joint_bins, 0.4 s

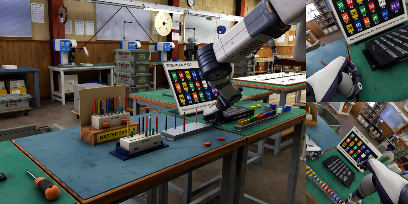R joints 10 139 -50 130 -34 3 153, 356 -471 322, 0 0 -100, 100 0 0, 96, tips 15 -12 123, 21 106 124, 4 106 125, -13 107 122, -28 104 102. L joints 56 -10 -110 63 -164 49 -71, 482 -226 4, -1 -31 -95, -99 15 -3, 0, tips 18 -37 106, 19 -52 108, 6 -44 65, -10 -42 59, -22 -41 53. Torso joints 813. Base. Camera -24 963 372, 58 -79 -20, -80 -59 2

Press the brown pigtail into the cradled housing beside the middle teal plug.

127 128 128 129 128 127 128 255 128 128 128 128 128 128 128 128 128 128 128 128 128 128 128 127 128 137 133 130 143 113 0 128 128 128 128 128 128 128 128 128 128 128 128 128 128 128 128 128 128 128
